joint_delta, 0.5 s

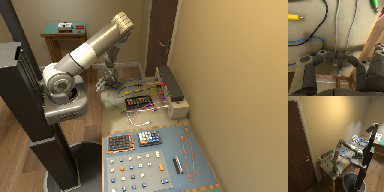R joints -10 58 42 117 -78 43 -88, 369 334 812, -4 0 -100, -100 6 4, 0, tips 0 -14 157, 30 119 162, 0 9 160, -30 116 165. Torso joints 825. Base. Camera 149 -727 1716, 33 66 -68, 92 -39 7

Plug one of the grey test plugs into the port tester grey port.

R560411584504604577463500t500503499i500497502m500496498r500503497 B500500500
